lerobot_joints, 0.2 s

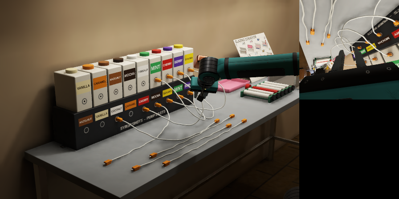R joints -11 -20 118 -46 67 86, 535 -56 172, 43 -59 -69, 86 50 11, 28. Camera -175 1550 700, 49 -82 -30, -86 -51 -2
{"j1.pos": -11.1, "j2.pos": -20.5, "j3.pos": 117.9, "j4.pos": -45.7, "j5.pos": 66.6, "j6.pos": 86.3, "grip.pos": 25}

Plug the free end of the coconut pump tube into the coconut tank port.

{"j1.pos": -4.5, "j2.pos": -24.4, "j3.pos": 119.3, "j4.pos": -43.2, "j5.pos": 74.5, "j6.pos": 89.2, "grip.pos": 25}
